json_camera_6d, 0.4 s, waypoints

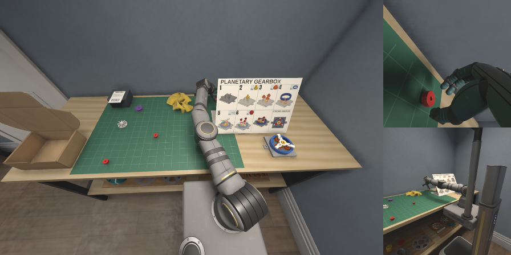R 165 -215 887, 43 54 72, 30 -84 45, 33, tips 13 16 105, 20 62 105, 5 62 105. Base. Camera 617, 0 -61 -79
{"arm": {"position": [0.165, -0.215, 0.887], "rotation": [-0.849, -0.022, 0.528, 0.303, -0.839, 0.452], "gripper": 0.033, "thumb": [0.013, 0.016, 0.105], "index": [0.020, 0.062, 0.105], "middle": [0.005, 0.062, 0.105]}, "base": [0.000, 0.000, 0.000]}

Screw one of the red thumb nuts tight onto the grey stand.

{"arm": {"position": [0.167, -0.203, 0.910], "rotation": [-0.849, -0.023, 0.528, 0.304, -0.839, 0.452], "gripper": 0.029, "thumb": [0.013, 0.020, 0.105], "index": [0.020, 0.060, 0.105], "middle": [0.005, 0.059, 0.105]}, "base": [0.000, 0.000, 0.000]}
